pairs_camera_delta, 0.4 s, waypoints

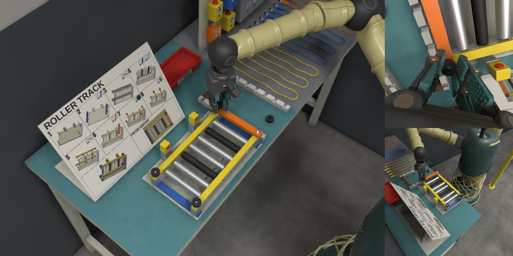R 85 -80 1350, 0 57 82, -95 26 -19, 22. Base. Camera 1151, 0 -58 -82

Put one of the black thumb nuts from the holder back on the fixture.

position x=+0 y=+0 z=+1 rotation rx=-0.3 ry=+28.2 rz=+40.0 grip=-8 | base forward=+0 left=+0 turn_left=+0.0
